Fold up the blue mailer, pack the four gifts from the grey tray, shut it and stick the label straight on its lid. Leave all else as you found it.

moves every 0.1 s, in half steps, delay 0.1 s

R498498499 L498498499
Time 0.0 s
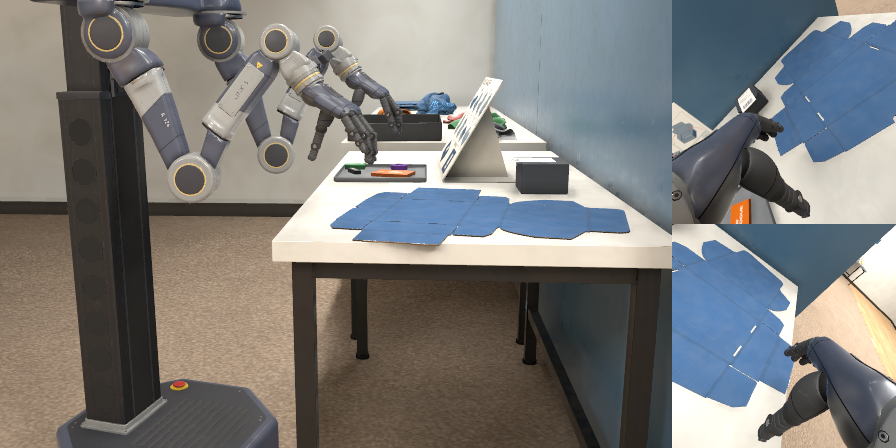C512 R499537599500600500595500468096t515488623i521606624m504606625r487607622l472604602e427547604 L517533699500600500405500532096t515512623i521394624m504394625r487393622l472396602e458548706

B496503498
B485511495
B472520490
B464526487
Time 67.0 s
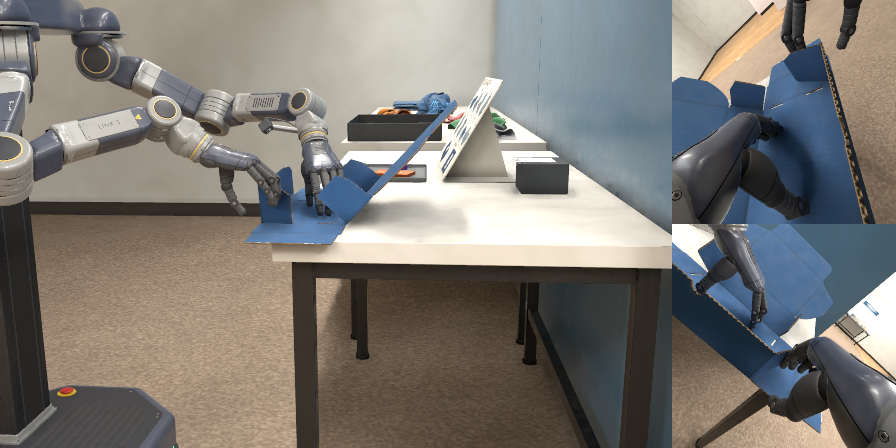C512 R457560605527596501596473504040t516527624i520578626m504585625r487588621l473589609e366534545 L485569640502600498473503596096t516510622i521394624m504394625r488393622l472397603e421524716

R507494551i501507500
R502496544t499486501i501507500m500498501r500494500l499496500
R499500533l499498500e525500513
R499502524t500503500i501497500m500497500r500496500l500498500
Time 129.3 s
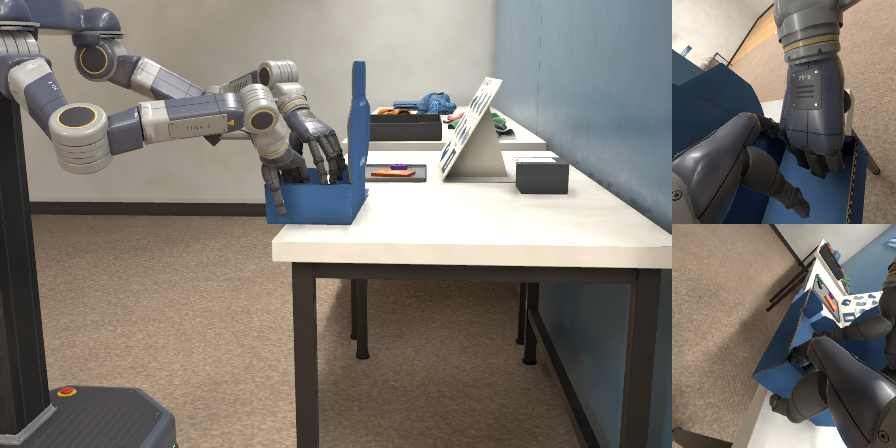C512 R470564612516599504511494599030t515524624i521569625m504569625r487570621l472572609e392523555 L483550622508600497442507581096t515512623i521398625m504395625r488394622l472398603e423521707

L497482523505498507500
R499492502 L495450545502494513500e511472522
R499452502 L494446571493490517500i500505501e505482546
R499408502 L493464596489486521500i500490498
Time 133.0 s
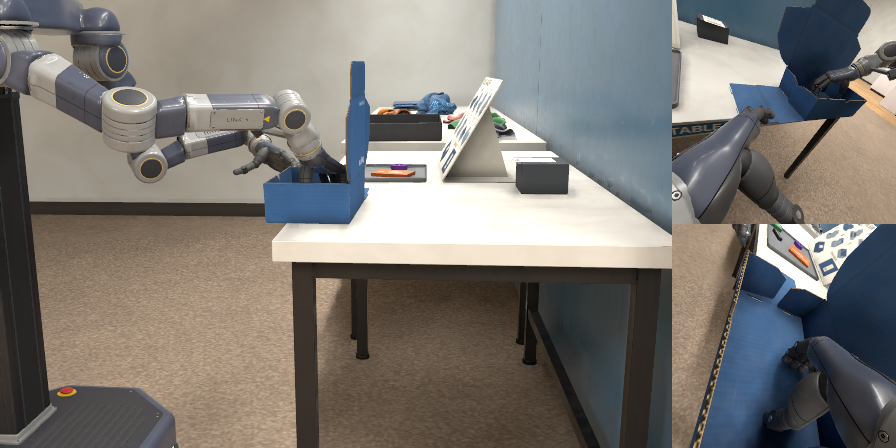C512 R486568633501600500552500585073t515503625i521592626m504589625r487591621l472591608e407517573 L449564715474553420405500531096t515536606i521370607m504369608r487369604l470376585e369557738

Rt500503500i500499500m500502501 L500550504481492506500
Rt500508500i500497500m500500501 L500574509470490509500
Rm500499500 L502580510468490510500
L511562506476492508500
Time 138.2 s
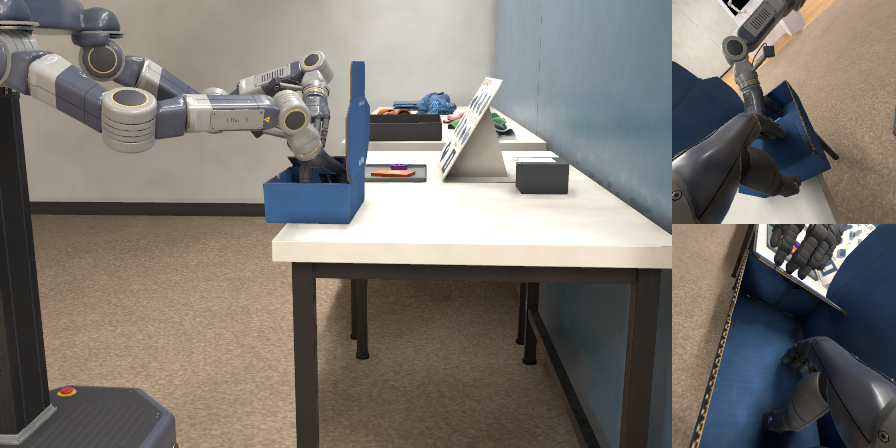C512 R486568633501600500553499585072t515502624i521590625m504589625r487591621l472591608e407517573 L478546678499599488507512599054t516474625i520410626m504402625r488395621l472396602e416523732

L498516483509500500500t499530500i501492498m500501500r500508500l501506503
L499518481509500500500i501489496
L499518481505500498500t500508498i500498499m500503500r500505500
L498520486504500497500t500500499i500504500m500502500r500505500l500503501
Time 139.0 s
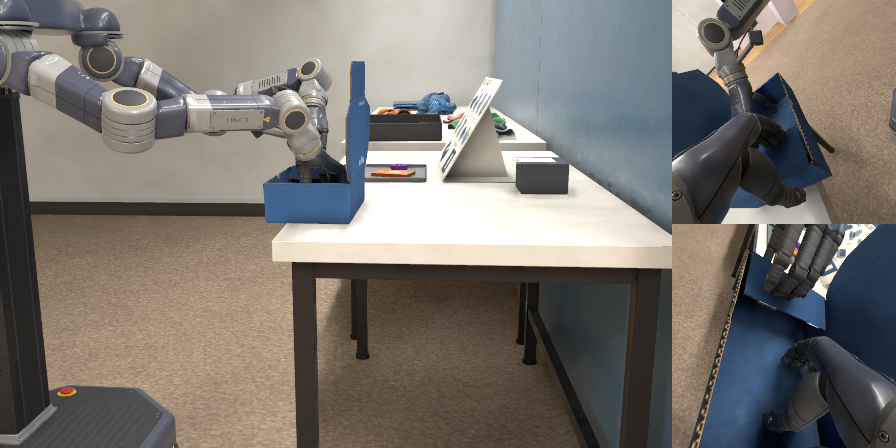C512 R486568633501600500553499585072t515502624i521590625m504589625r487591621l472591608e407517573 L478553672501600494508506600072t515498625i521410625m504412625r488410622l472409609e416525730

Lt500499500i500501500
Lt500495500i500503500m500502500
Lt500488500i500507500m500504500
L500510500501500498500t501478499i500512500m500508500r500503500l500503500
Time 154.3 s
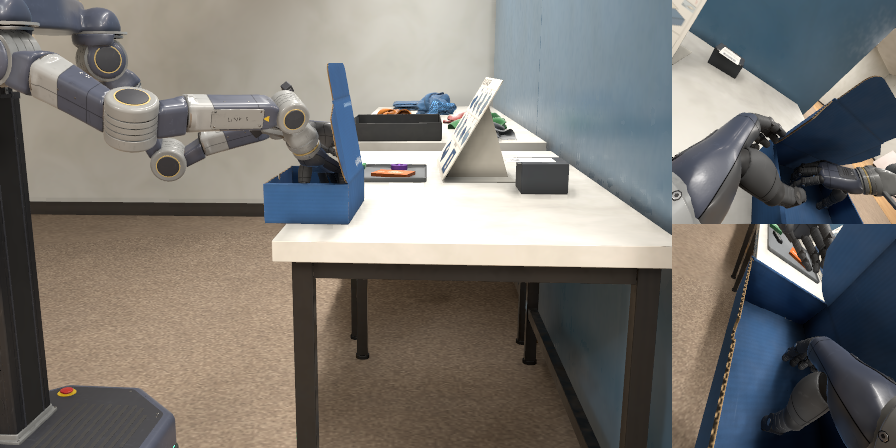C512 R486569637501600500553499585083t515497624i521595626m504595624r488597622l472596606e407517574 L486539682504521402400500496078t515499624i521405625m504407625r487407621l473410609e383556729

L489492447i500504500m500503500
L502488445i500504500
L511486445i500505500m500499500
L515486449m500498500
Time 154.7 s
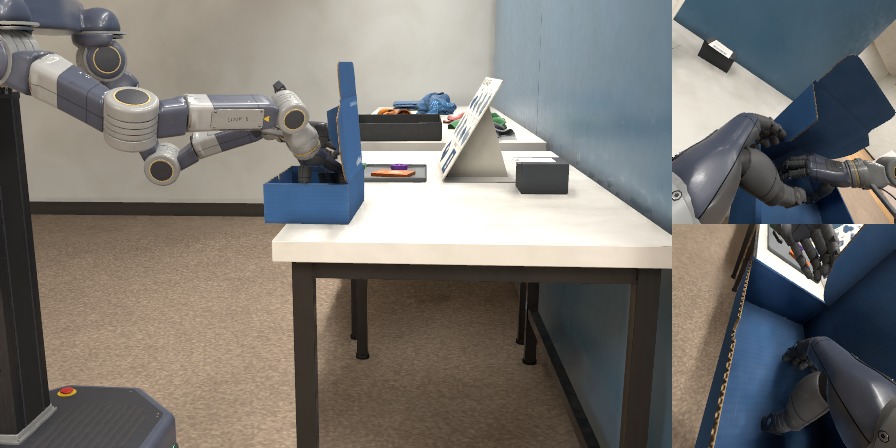C512 R486569637501600500553499585083t515497624i521595626m504595624r488597622l472596606e407517574 L484537671503521402400500496075t515499624i521408625m504410625r487407621l473410609e385556726

L512490468
L505496487
Li500499500
hold
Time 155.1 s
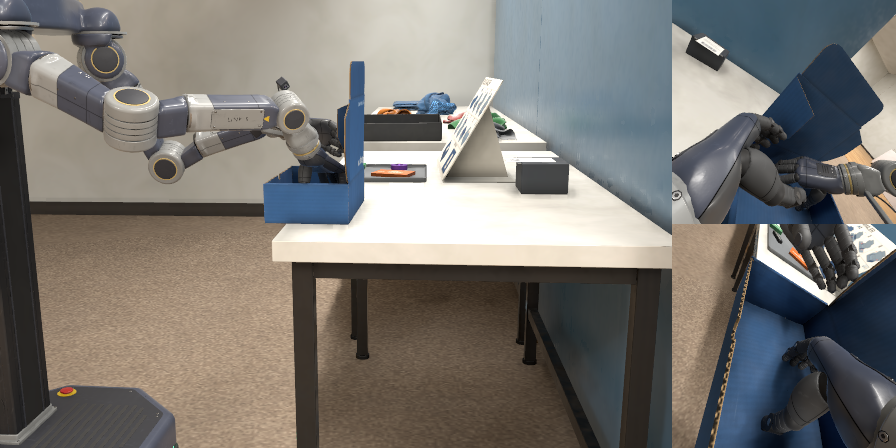C512 R486569637501600500553499585083t515497624i521595626m504595624r488597622l472596606e407517574 L486536666503521402400500497075t515499624i521411625m504408625r487407621l473409609e387555726

L501500498i500498500
Li500498500
Li500497500
hold
L498500512
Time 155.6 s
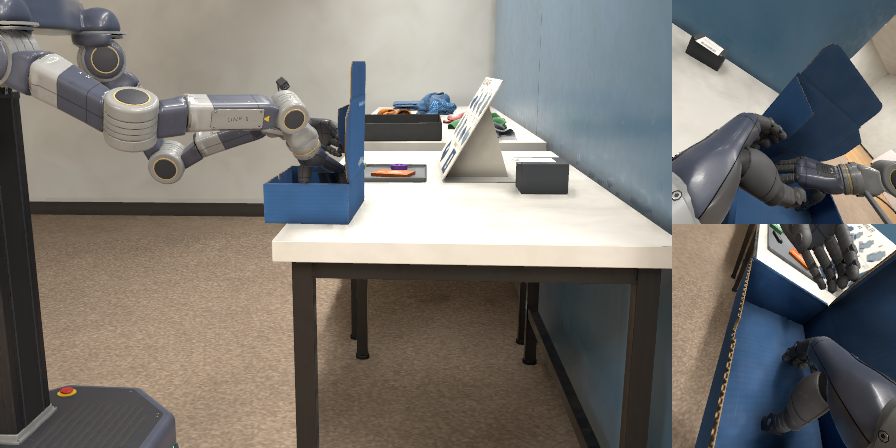C512 R486569637501600500553499585083t515497624i521595626m504595624r488597622l472596606e407517574 L486536666503521402400500497075t515499624i521409626m504408625r487407621l473409609e387555726

L495500540i500497500e493498517
L489498564
L482494574i501498500
L476492568504504500500
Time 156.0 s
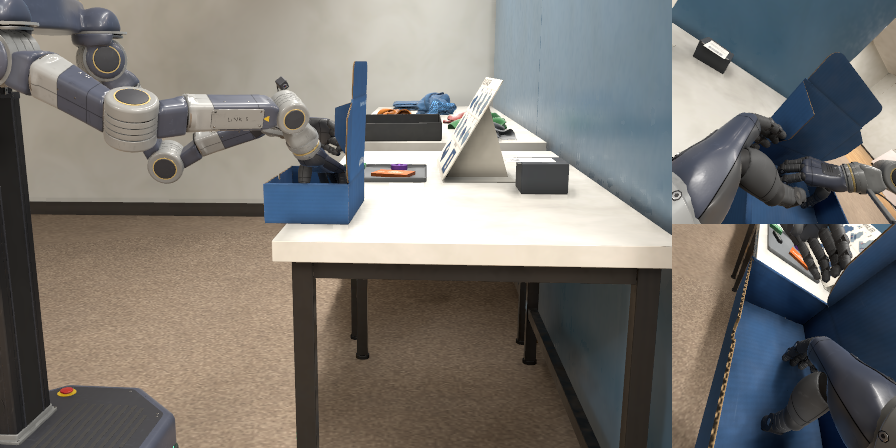C512 R486569637501600500553499585083t515497624i521595626m504595624r488597622l472596606e407517574 L485535676503521402400500497077t515499624i521406626m504408625r487407621l473409609e384556729

L475492552514510498500i500501500
L480494530522514496500t500497500i500504500m500503500r500503500l499499500
L485498508528516494500
R494508495 L489502494532518494500t500496500i500501500m500501500
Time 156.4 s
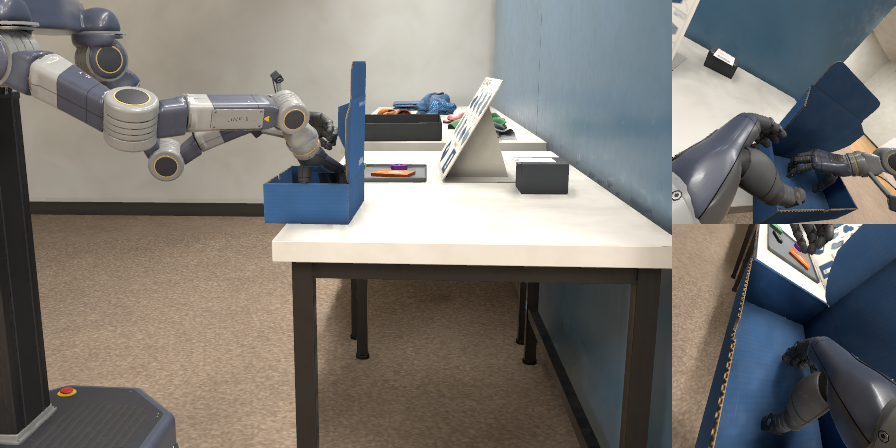C512 R486569637501600500553499585083t515497624i521595626m504595624r488597622l472596606e407517574 L479534685497532405400502504074t515498624i521409626m504409625r487408621l473409609e385553734

R496480495 L492502489533518493500t500486500i499506500m500504500
R494442495 L490500488532518494500t500496500i500504500m500504500r500504500l500503501
R489404492i500501500e505456478 L486498488531518493500
R481394484504504502500e501452469 L484498487531518492500t500497500i500502500m500502500
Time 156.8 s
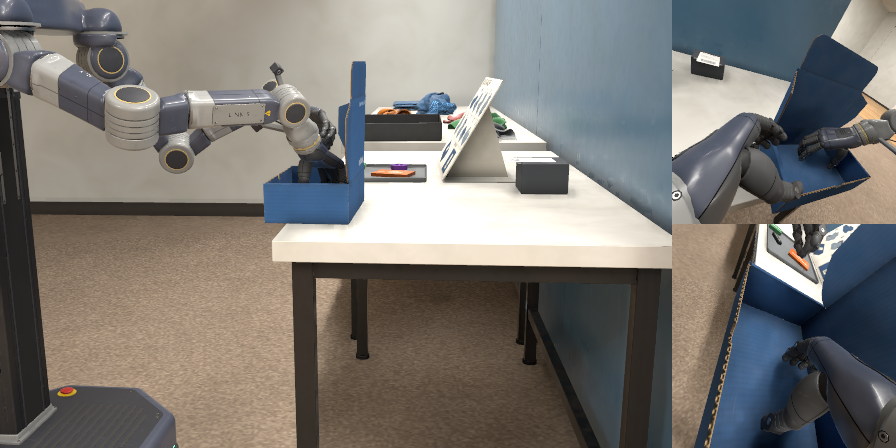C512 R485561636500600500553500585083t515498624i521595625m504596625r488597622l472596606e408512571 L477536684486554417402503518061t515489625i521414626m504413625r487412621l472410609e391548738

R478402473508510506500e494462468 L485500485531518492500t500502500i500501500
R479424462512516511500e486476466 L489502483531518492500t500498500i500504500m500504500r500504500l500504500
R479450453518522514500 L490504481531518492500t500494500i500504500m500503500
R479472449520524517500 L490504481531518492500t500498500i500502500m500503500l500501500e528470512
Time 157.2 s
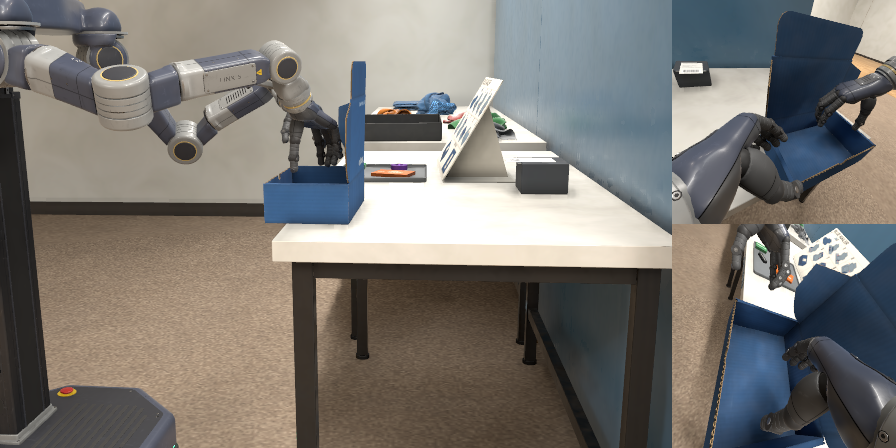C512 R481542630495600507560498580084t515498624i521596625m504596625r488597622l472596606e405507562 L475537681480573435405503532059t515490625i521416626m504416625r487415621l473414610e397542741

R479484449520524517500 L489502478531518489500t500492500i500504500m500503500l500501500e528470510
R480488451520524517500 L491504475529518488500t501482497i500511499m500507499r500505500l500505500
R480490451520526517500 L491506470529518488500t500499500i500501500m500501500
R481492450520526517500 L493504467528518485500t501488498i500508499m500506499
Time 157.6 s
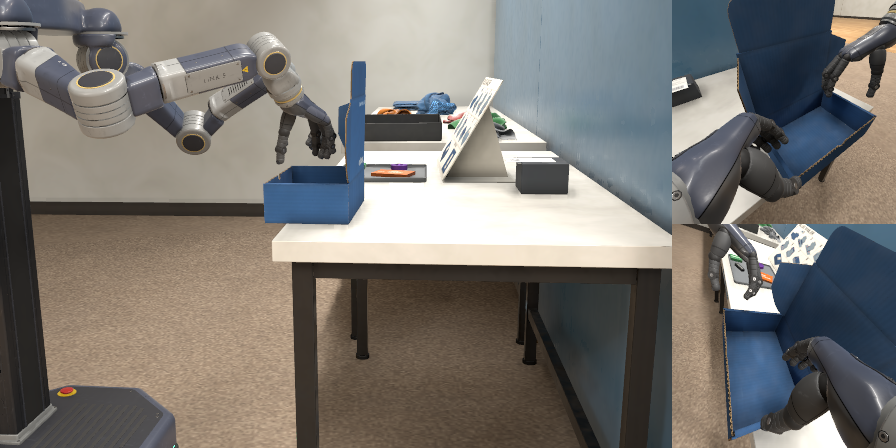C512 R477538619485596524575495566084t515498624i521596625m504596625r488597622l472596606e398511554 L473539677479587456411501545039t516476624i521424625m504422625r487419621l473418610e403536742

R481490450519524516500e466512471 L493504465527520483500t499509501i500497500m500500501
R480492451519524515500e465514473 L494508463527520483500t499502500i500504500m500504500r500505500l500503500
R483494455522526514500e466516475 L494508463524518483500t499502500i500501500m500500501l500504500
R485496459523526512500e465526482 L499508454524520483500t500492499i500505500m500501500
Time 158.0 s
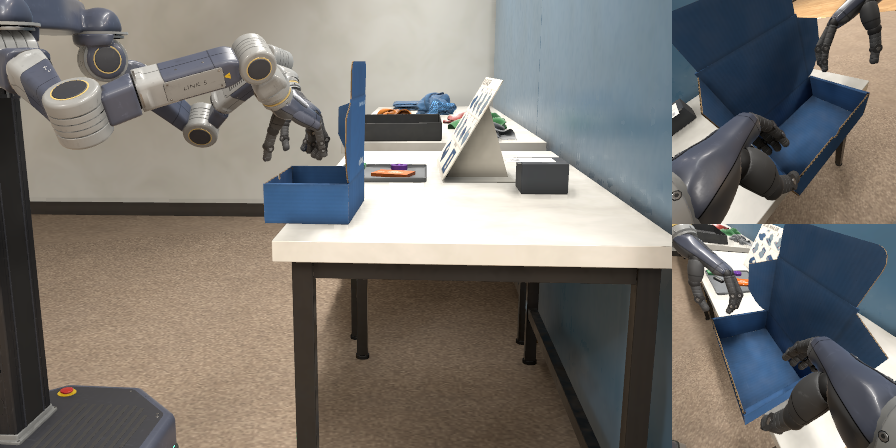C512 R473536609481589542587496550084t515498624i521596625m504596625r488597622l472596606e389514548 L472541670485596478419501558041t515480624i521425625m504424625r487424622l473421609e408531739

R488496462524524510500e466530487 L508510441523522482500t500498500i500501500m500501500
R491498466525524508500e467530490 L522516428521522482500t501493499i500504499m500504499
R493500469526524507500 L534526418517522484500t500505501i500499500m500502500
R495502475527524505500 L542544427511516488500
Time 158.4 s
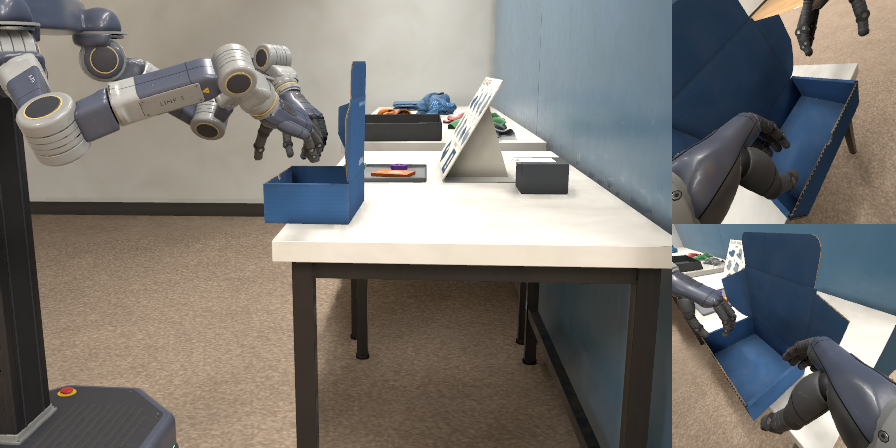C512 R471535602484578561595495532084t515498624i521596625m504596625r488597622l472596606e381521545 L476544657496600496429500571031t515474623i521429625m504426625r487426622l473424609e416525730

R497502476527524505500 L546570450504508493500
R498502478528524503500t500504500i500499500m500499500r500496500l500498501 L538586475
R499502481526522502500t500515501i500493501m500496500 L523590491e490526484
R499502484527522500500t500504501i500498501m500499500 L509580500
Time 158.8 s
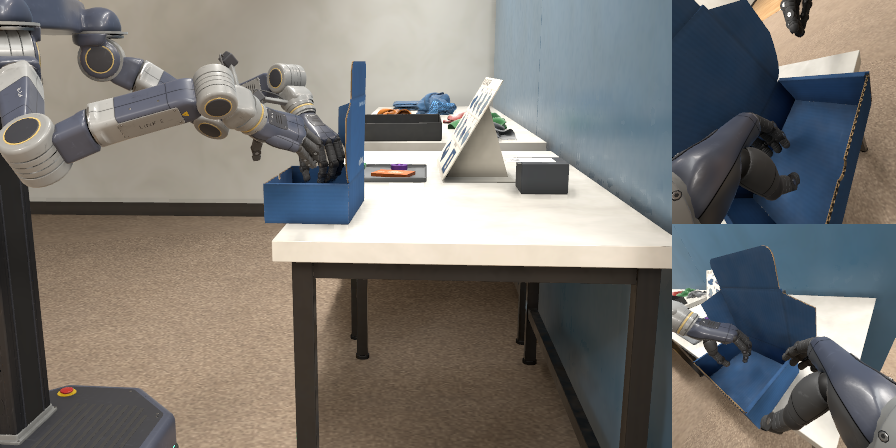C512 R471536597494563577599493513081t516500624i521596625m504596625r488595622l472595607e373530546 L485559647499600500434499575038t515479625i521427625m504426625r487426622l473424609e417528722

R501502485527524500500t500515501i500491501m500495500 L503566504
R501504485527524500500t499494499i500500499m500499500e468534513 L498544504
R503504486527524500500 L495526504
R506506488527524500500 L496526503502500501500m500501500
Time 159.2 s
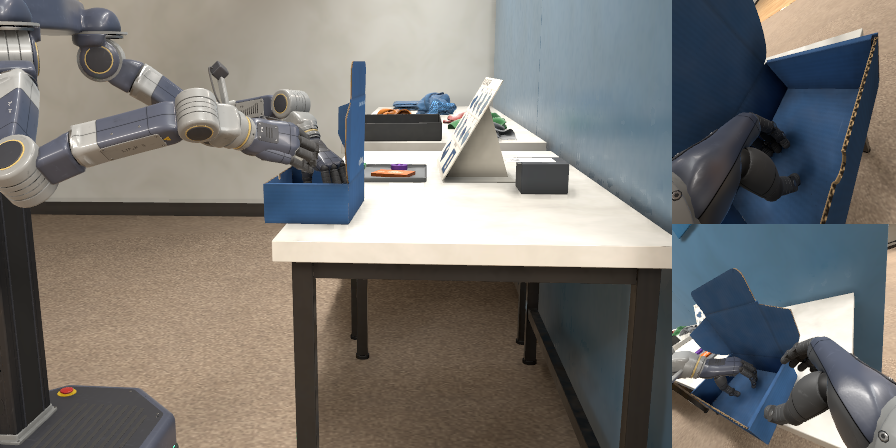C512 R472535593509546588600493494068t515508625i521589626m504592625r488593622l472594607e366538549 L486568647500600499433500575039t515480624i521427625m504426625r487426622l473424609e416531721

R509504487527524500500
R507502486529524501500
R507500486529524501500
R506500489520518501500 Lt500498500i500498500
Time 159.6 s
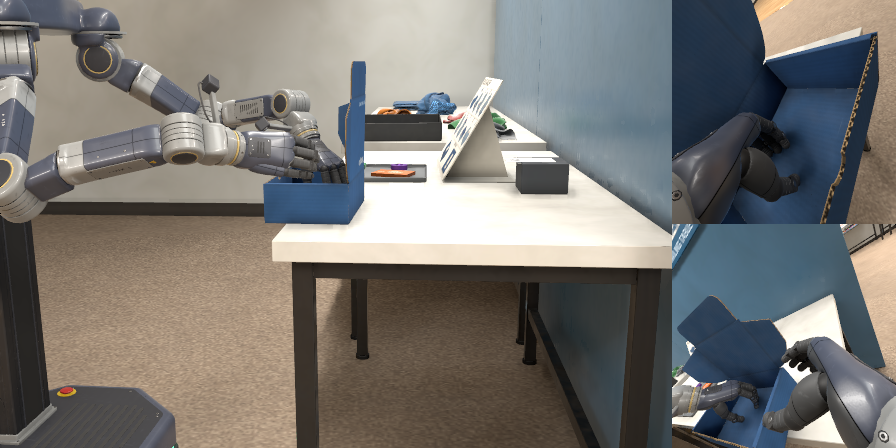C512 R474535590525527593597498474076t514501624i521592625m504592625r488593622l472594607e361546554 L487568647500600500434500575039t515481624i521428625m504427625r487426622l473424609e416530721

R503500495509508500500 Li500498501
hold
Li500497501
hold
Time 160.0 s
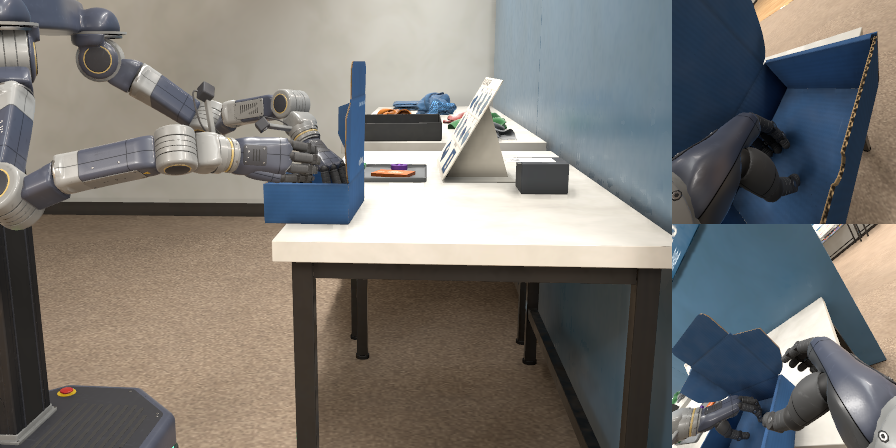C512 R475535589531521593595500469076t514501624i521592625m504592625r488593622l472594607e360547555 L487568647500600500434500575039t515481624i521428625m504427625r487426622l473424609e416530721

Lt500497501
R501500503 Li500496501
R503500504
Lt500497500i500496501
hold
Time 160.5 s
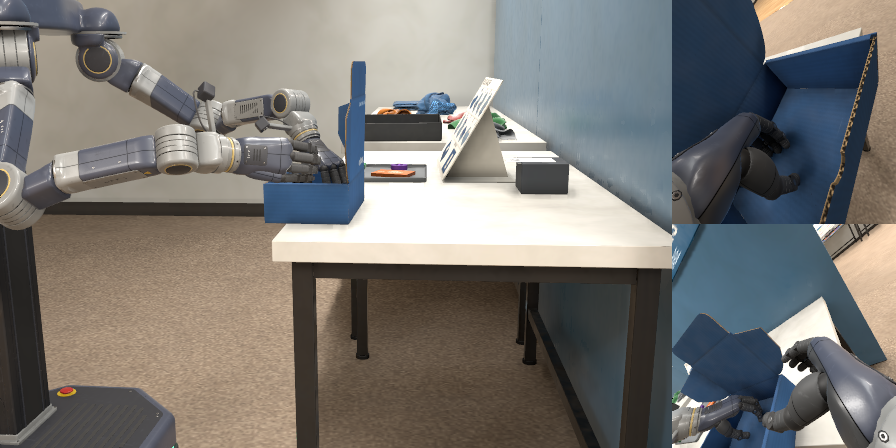C512 R475535590531521593595500469076t514501624i521592625m504592625r488593622l472594607e360547555 L486568647500600500434500575038t515480625i521428626m504427625r487426622l473424609e416530721

R502500501
hold
R508500502 Li500495500
R538502500
R573504498e565468493
R593504499t501500500e581460497
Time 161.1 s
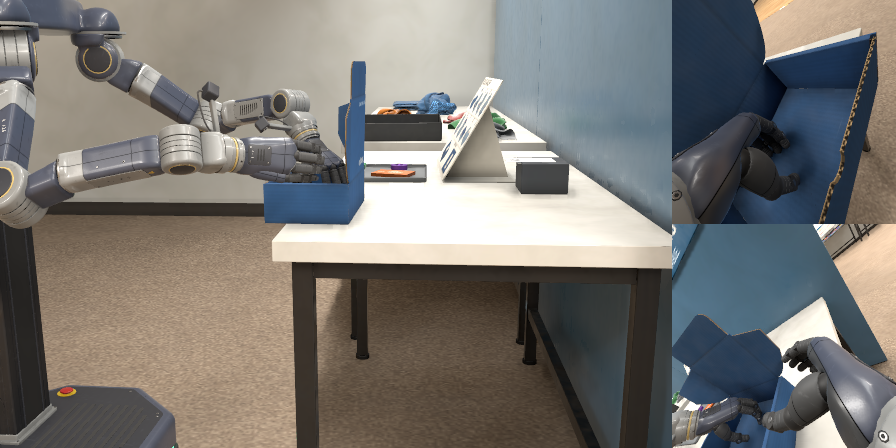C512 R481535589530521593595500469076t514501624i521592625m504592625r488593622l472594607e367544555 L486568647500600500434500575038t515480625i521426625m504427625r487426622l473424609e416530721

R588502505e577464508
R553504537e546484515 Li501496501m500499500
R516504565499502502500 Lt500497499
R480504551
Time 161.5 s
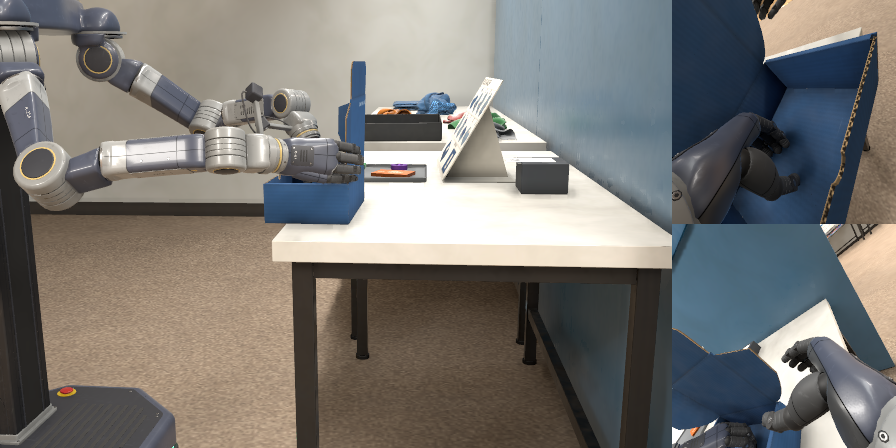C512 R495536594530521593595500469076t515501624i521592625m504592625r488593622l472594607e378540557 L487568647500600500434500575039t515480625i521427625m504427625r487426622l473424609e416530721

R456500520 Lt499496499
R445504505
R446506508 Lt499497500i500498501
R450510514e452522502 Lt500494500i500502500m500501500
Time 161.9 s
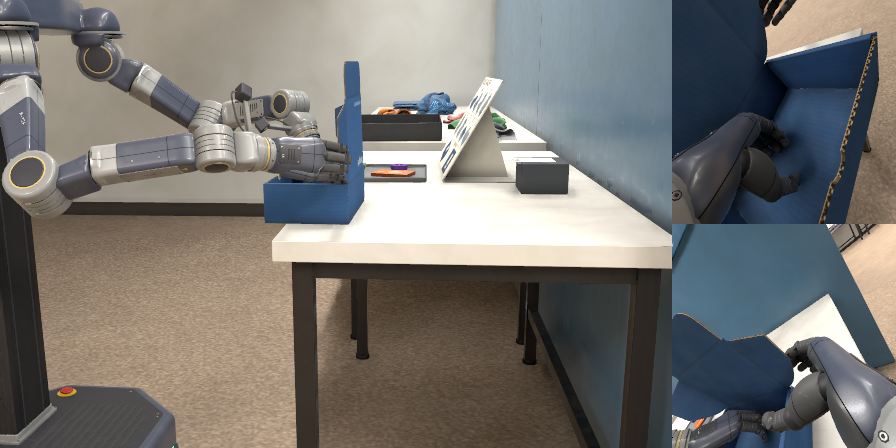C512 R486537599531521593595500468077t515501624i521593625m504594626r488593622l472594607e368545557 L487568647500600499434501575039t515480624i521426625m504427625r487426622l473424609e416531721

R451512520e454522505 Lt500490499i499504500m500502500
R456512529m500496499e460522511 Li500505499
R464510540e470520514 Lm500502500
R479504550i499497501m500496500e486512510 Lt501491499i500504500m500501500
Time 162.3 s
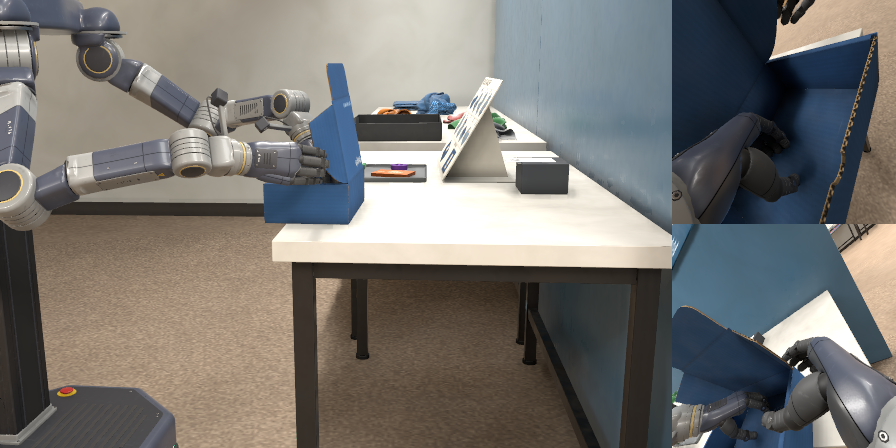C512 R476539604531521593595500468078t515501624i521595625m504594625r488593622l472594607e359550559 L487568647500600500434500575037t515480624i521428625m504428625r487426622l473424609e416530721

R492498554i499496501e499504506 Lt501494500i500501500
R505492555e515496501 Lt501496500i500499500m500499500
R518488552i500496500e529490497 Lt500497500i500498500
R528486546m500501500e539484494
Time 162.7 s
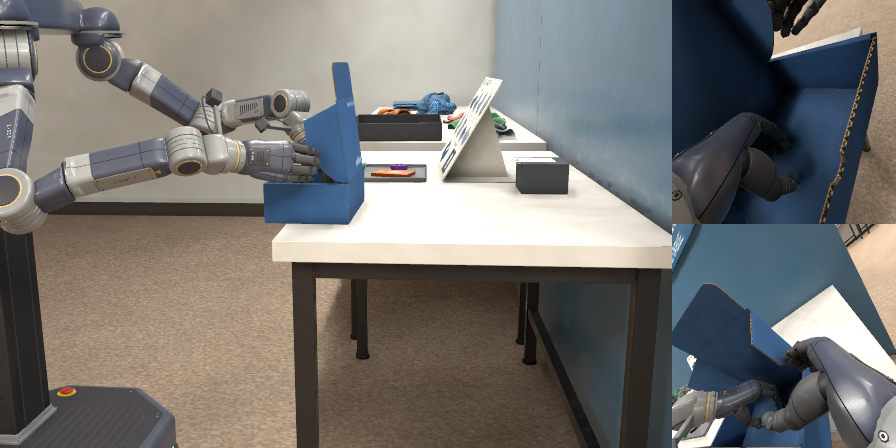C512 R475538615531521593595500468077t515501624i520594625m504591625r488593622l472594607e362549559 L486568647500600500434500575035t515479624i521431625m504429625r487426622l473424609e416530721

R532488542i501496500e542482497 Lt500498500
R522492527e530488500 Li500497501
Rm500501500e512496499 Lt500499501
hold
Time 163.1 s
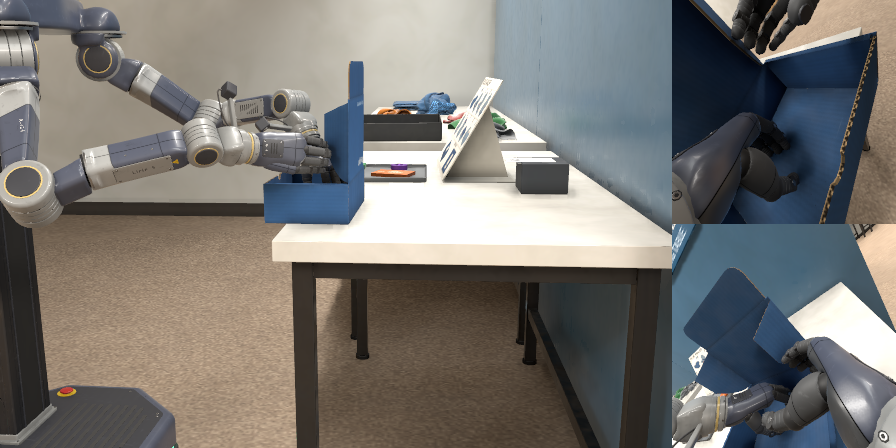C512 R480536622531521593595500469075t515501624i521590625m504592625r488593622l472594607e368547559 L486568647500600500434500575035t515479624i521430625m504428625r487426622l473424609e416530721

R502500501
Ri500501500
hold
R499500497i500502500
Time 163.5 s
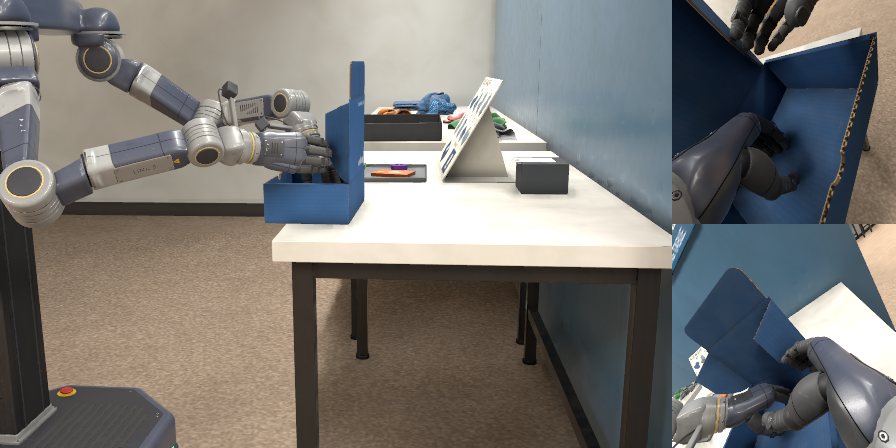C512 R480536622531521593595500469075t515501624i521590625m504592625r488593622l472594607e368547559 L486568647500600500434499575035t515479624i521430625m504428625r487426622l473424609e416530721

R488500476i500503500
R476500451
R464496434
R455490434i501502500e449506489
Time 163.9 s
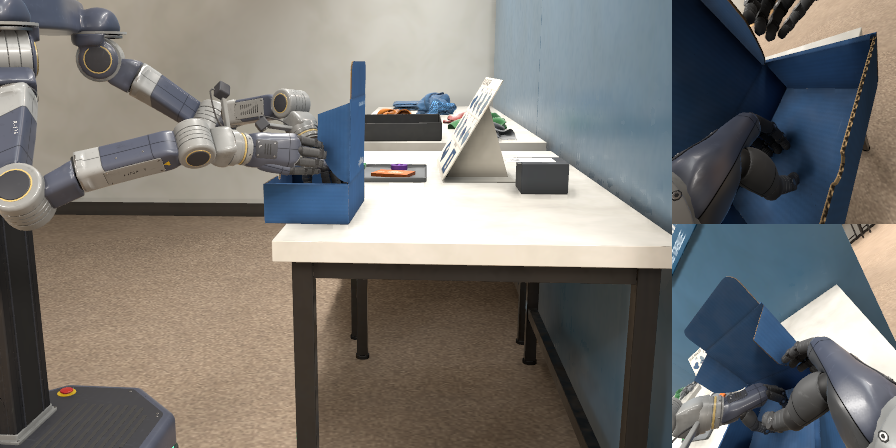C512 R475535612531521593595500468076t515501624i521593625m504592625r488593622l472594607e361549558 L486568647500600500434499575035t515479624i521430625m504428625r487426622l473424609e416530721

R454482449489496499500
R461476471477494501500i500499500
R473474491468492501500
R483474502465490502500
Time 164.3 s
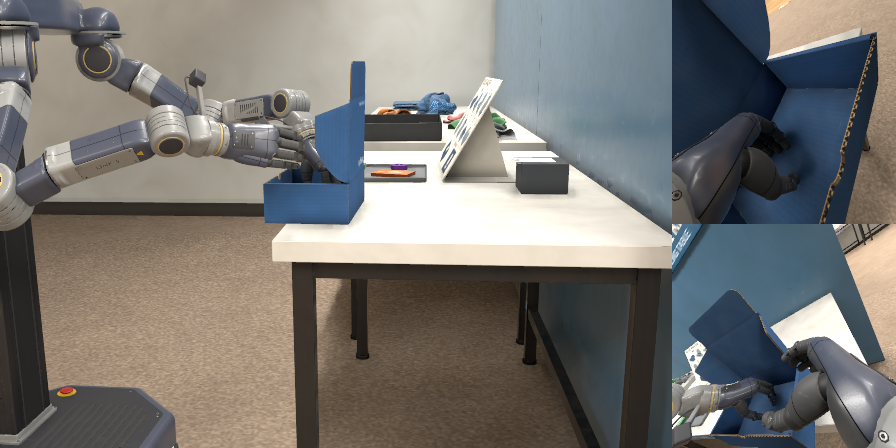C512 R466531605528534590596496472076t515501624i521592625m504592625r488593622l472594607e356545552 L486568647500600500434499575035t515479624i521430625m504428625r487426622l473424609e416530721

R486472509463490501500
R488470510463492501500
R488470510463492501500e527436458
R489470508463490501500
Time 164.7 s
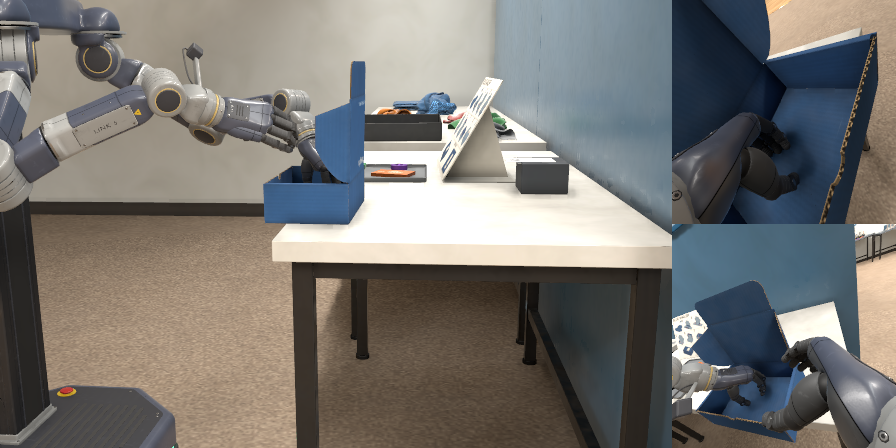C512 R463526606522558578598490480076t515501624i521592625m504592625r488593622l472594607e361533543 L486568647500600500434499575035t515479624i521430625m504428625r487426622l473424609e416530721

R489470508463490501500
R490466511463492501500
R493466514463494501500
R495466518463494501500
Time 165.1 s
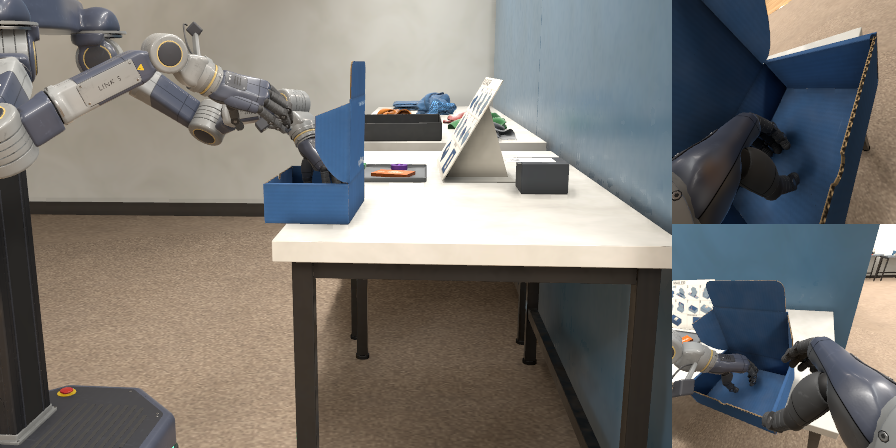C512 R461519607517578560599486489076t515501624i521592625m504592625r488593622l472594607e369518537 L486568647500600501434499575035t515479624i521430625m504428625r487426622l473424609e416530721

R500462527463496501500e552412491
R506460537462498500500
R513460549462500500500
R521458559462504498500
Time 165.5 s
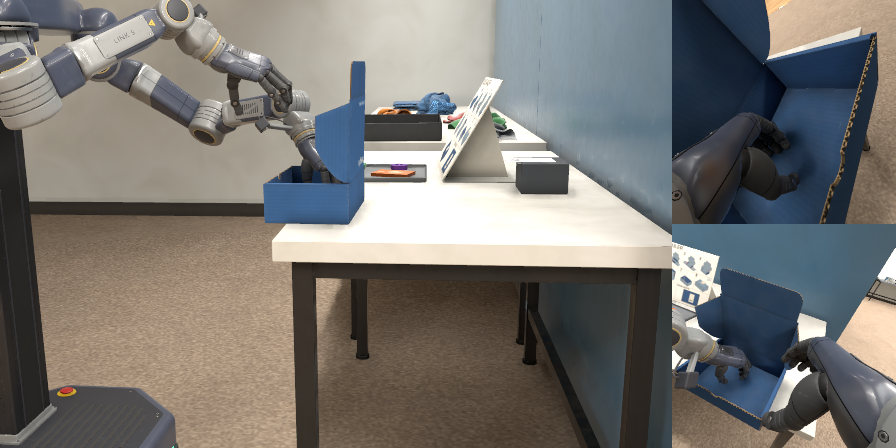C512 R461512613516592536599485495076t515501624i521592625m504592625r488593622l472594607e382499538 L486568647500600501434499575035t515479624i521430625m504428625r487426622l473424609e416530721

R525456565463506497500
R524456567463506497500e579404573
R524456567463506497500e571408584
R524458562466506496500e558420587
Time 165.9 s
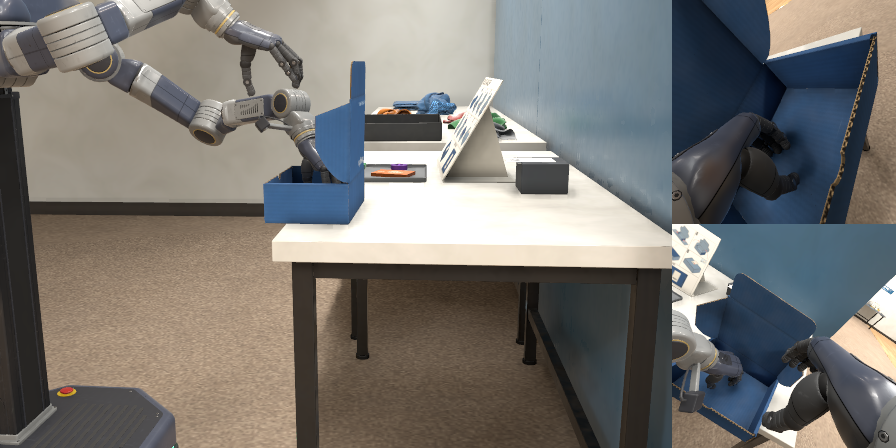C512 R467502626519598509598481496076t515501624i521592625m504592625r488593622l472594607e399478553 L486568647500600500434499575035t515479625i521430625m504428625r487426622l473424609e416530721

R514474539479504498500
R505490512
R501500498
hold
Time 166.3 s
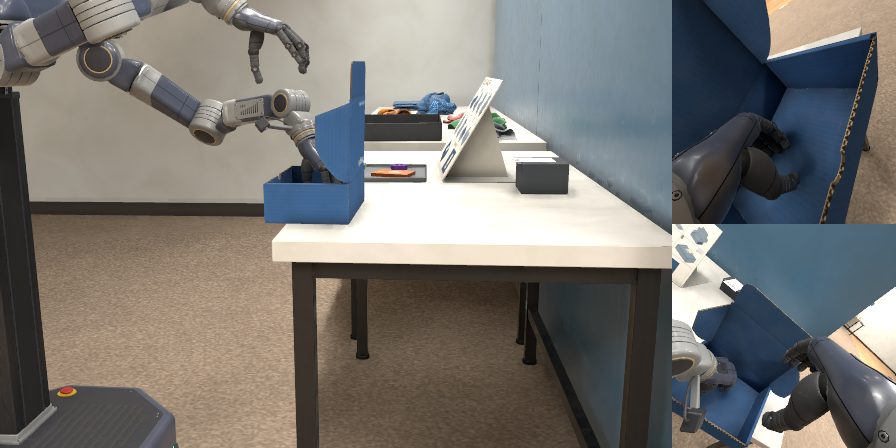C512 R468498631520598499598480496076t515501624i521592625m504592625r488593622l472594607e403472561 L486568647500600500434499575035t515479625i521430625m504428625r487426622l473424609e416530721

hold
hold
Rt505503501i500503500m500501500
Rt530518500i501515497m500511501r499504500
Rt552545488i503529490m500530497r498517498l498505498
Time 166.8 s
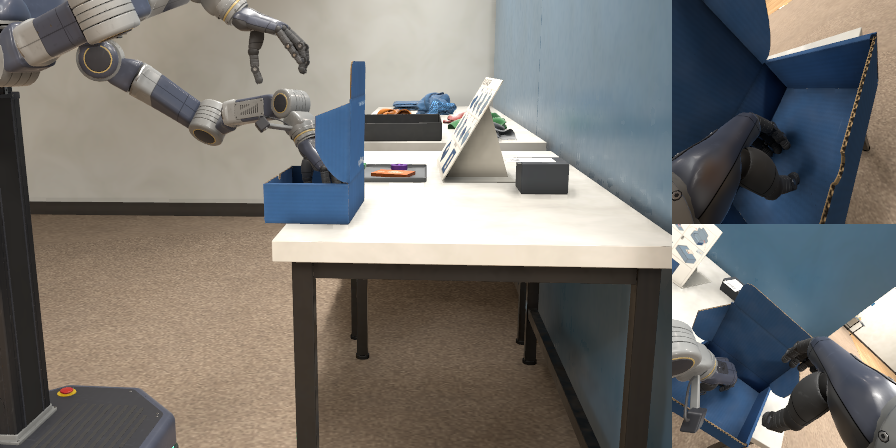C512 R468498631520598499598480496076t518503625i521594625m504593625r488593622l472594607e403472561 L486568647500600500434499575035t515479625i521430625m504428625r487426622l473424609e416530721

Rt552569469i504537481m500544489r497531492l494513493
Rt521579455i504534477m500547478r496539483l490524483
Rt492563459i503522483m500528484r497534480l490523481
Rt480537475i502511490m500513489r498520485
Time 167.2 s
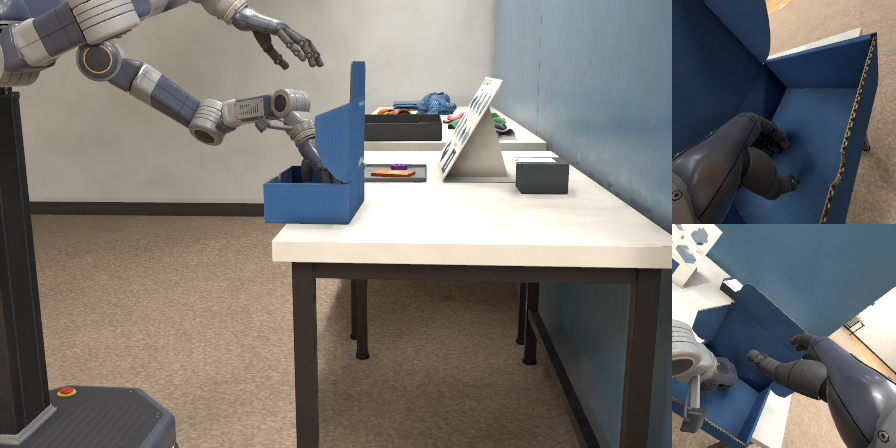C512 R468499631520598499598480496046t576579590i525635605m504644611r484629611l465611598e403472561 L486568647500600500434499575035t515479625i521430625m504428625r487426622l473424609e416530721

Rt486514491i501505495m500506494r499510491
Rt492505499
R525500504t496502500i500502498l499504496
R570500512498500499500t498501501
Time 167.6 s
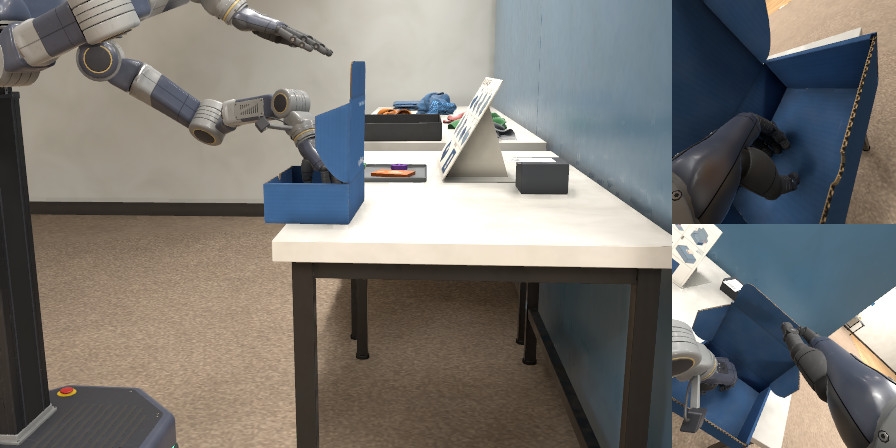C512 R469498631521598499598479496030t557603575i527643598m504653602r483645598l461620589e404472562 L486568647500600500434499575035t515479625i521430625m504428625r487426622l473424609e416530721

R597504517t499501500l499503496e530508547
R593510517l500501499e527506548
R560518511
R514526507l500499501
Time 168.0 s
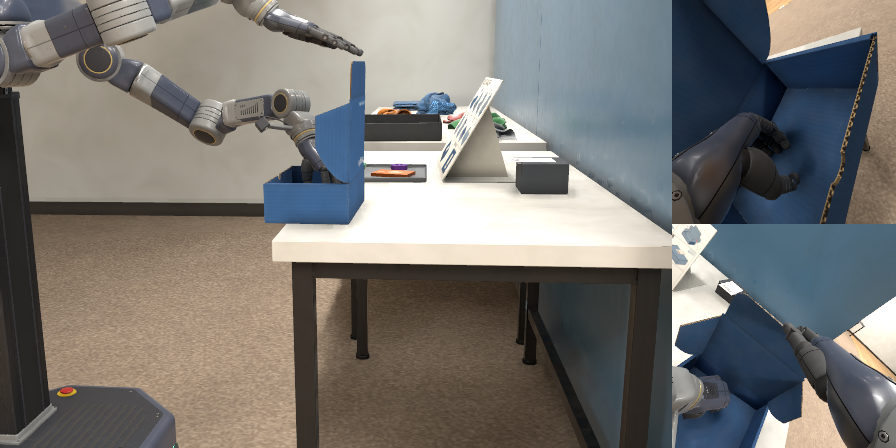C512 R487500634520598499598480496030t555604575i527644597m504653602r483645598l460624584e410474571 L486568647500600500434499575035t515479625i521430625m504428625r487426622l473424609e416530721

R479524505
R459514506
R449506507
R446506508
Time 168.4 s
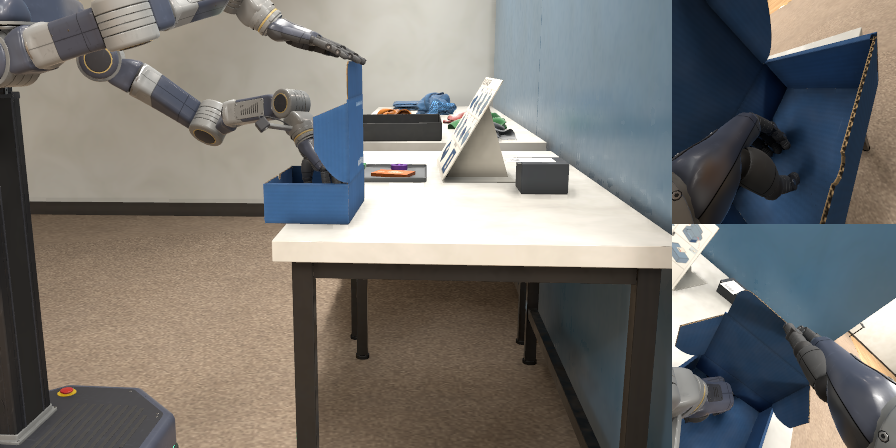C512 R482504636521598499598479496030t555604575i527645596m504653602r483645598l460623585e409476568 L486568647500600500434499575035t515479625i521430625m504428625r487426622l473424609e416530721

R446508508e491494486
R448514509e491494486
R448518509e494500490
R451522508r500497503e496504491
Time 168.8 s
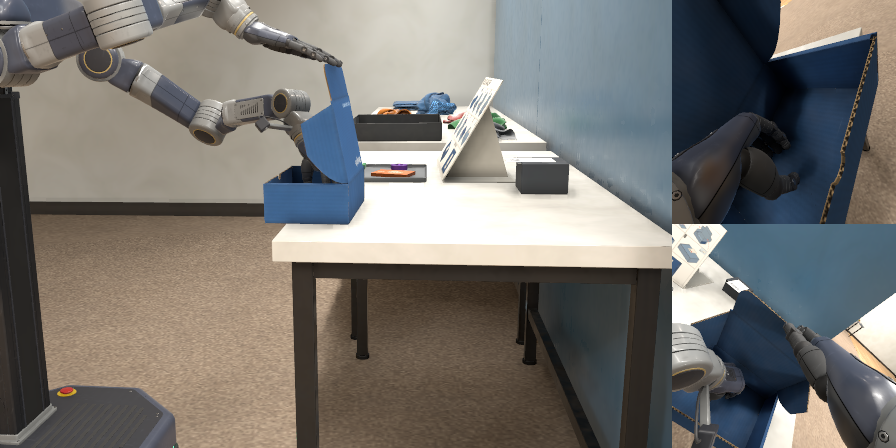C512 R470506638522598499598478496030t555604575i527645595m504653602r483645598l460623585e407475565 L486568647500600500434500575035t515479625i521430625m504428625r487426622l473424609e416530721

R456528506r500497503
R461538506r500498502
R473548504r500500499
R491558500i500496505
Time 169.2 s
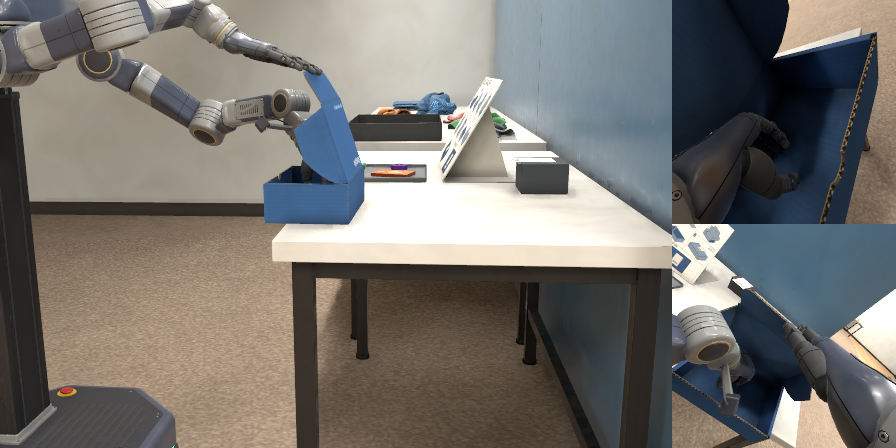C512 R461511639523597499597477496031t555604575i527646594m504654601r482645597l460623585e407477564 L486568647500600500434500575035t515478625i521429625m504428625r487426622l473424609e416530721

R508562497i500495505m501499501e504528497
R522564496i500494506e504528500
R525550495m501498502e503522499
R515528497i500496505
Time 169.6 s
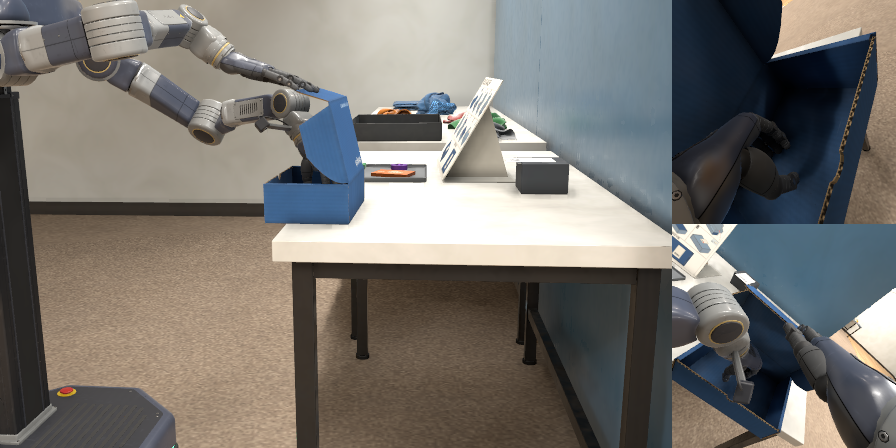C512 R463522639523597498597476496031t555604575i527644595m505655600r482646596l460623585e407482563 L486568647500600500434500575035t515478624i521429625m504428625r487426622l473424609e416530721

Ri501497504m500497504r500498502
Rm500496505
Ri500495506m500495505r499499501
Rr499500501
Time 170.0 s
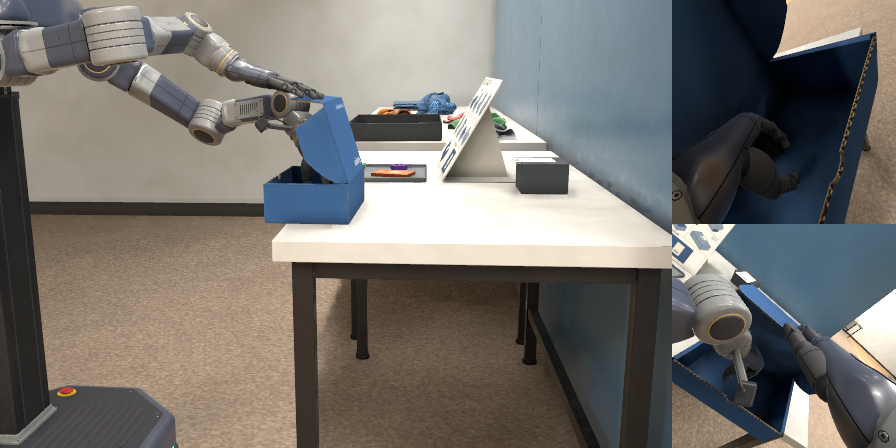C512 R463522639524597499597476496031t555604575i527644596m505655600r483645596l460623585e407483563 L486568647500600500434500575035t515478624i521429625m504428625r487426622l473424609e416530721

Ri500495506m500495506
R501498498r500499502
R498472499m499495505
R489458487m499496505
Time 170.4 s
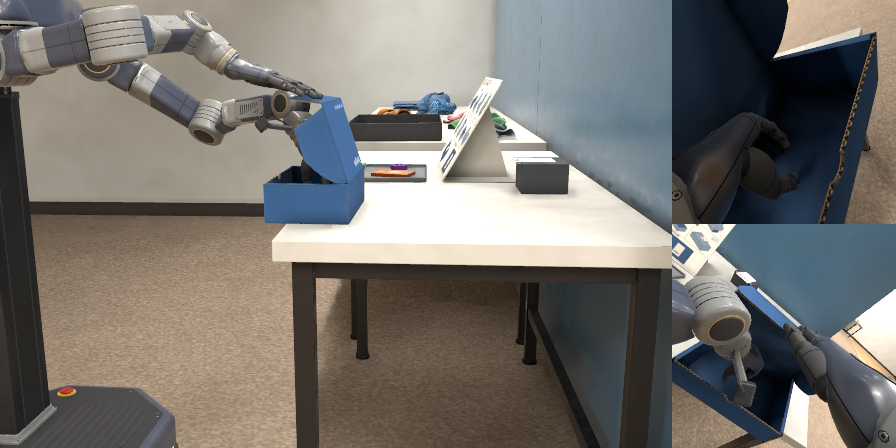C512 R463520639523597499597477496028t555604575i527642598m505652604r482645597l460623585e407481563 L486568647500600500434500575035t515479625i521429625m504428625r487426622l473424609e416530721

R472460467m499499501e475474469
R457468444i499497502m500502498 L495512504
R446478427i499498502m500503497 L495484504
R440500428500498500500i499499501 L493446505
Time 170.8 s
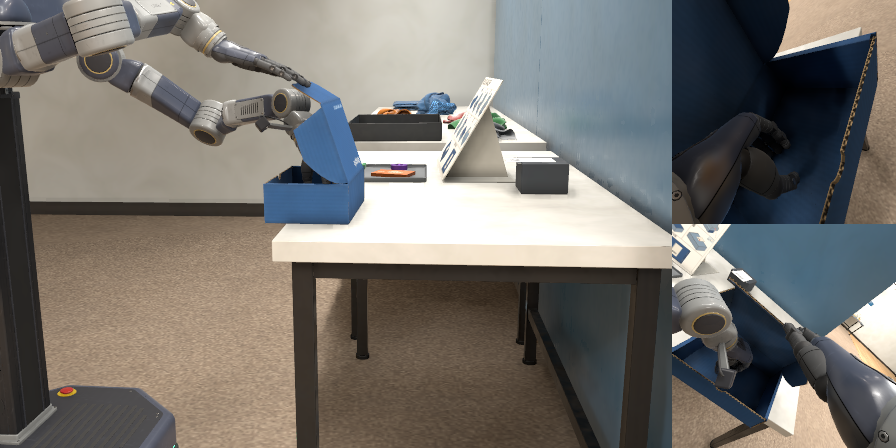C512 R455513628521598499598478496027t555604575i527640600m504652603r482645598l460623585e399478553 L486567648499600501434499575035t515478625i521428625m504428625r487426622l473424609e416530721

R436532446500494500500e439524435 L486410506t500502500i500499500m500499501
R434562466499490497500i499500499e445536446 L474398511498498499500
R439582482498488499500i499500500e454550458 L469400516498496499500m500499500e512464524
R448594496500486500500e464556470 L455422526497490496500
